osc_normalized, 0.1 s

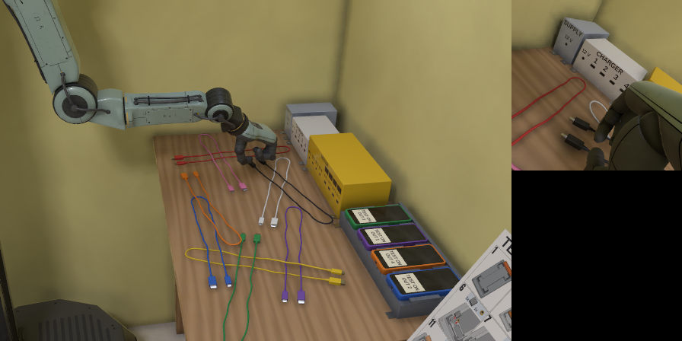R 646 4 27, 6 12 -99, 98 16 8, 2, tips 23 39 128, 25 69 129, 8 52 89, -14 49 79. Base. Camera 123 -1372 830, 31 81 -49, 94 -33 5

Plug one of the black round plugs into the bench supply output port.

[0.000, 0.000, 0.000, 0.000, 0.000, 0.000, 1.00, -0.001, 0.017, -0.017, 0.002, -0.046, -0.023, 0.000, 0.000, -0.012, 0.000, -0.002, -0.009, 0.000, 0.000, 0.000]
